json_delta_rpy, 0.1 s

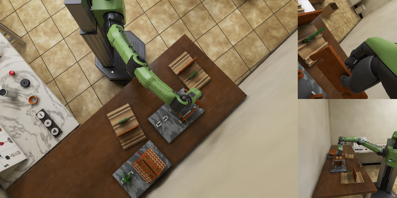R 519 -599 226, 28 -20 -94, 64 76 3, 3, tips 18 43 122, 22 62 123, 5 59 121, -12 70 122. Base. Camera 261 -776 1397, 1 16 -99, 100 -3 0

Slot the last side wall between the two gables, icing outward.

{"arm": {"position": {"x": 0.6, "y": -2.3, "z": -13.1}, "rotation": {"roll": -0.3, "pitch": -0.1, "yaw": -0.3}, "grip": 0.00}}
